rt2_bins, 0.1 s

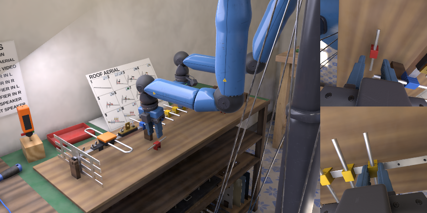R 469 -37 106, 0 0 -100, -1 -100 0, 19. L 381 245 92, 2 -17 -99, 99 11 0, 36. Base. Camera -416 1012 666, 65 -66 -38, -72 -69 -4

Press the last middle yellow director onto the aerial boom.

0 128 128 128 128 128 128 254 128 126 119 128 128 128 158 128 128 128
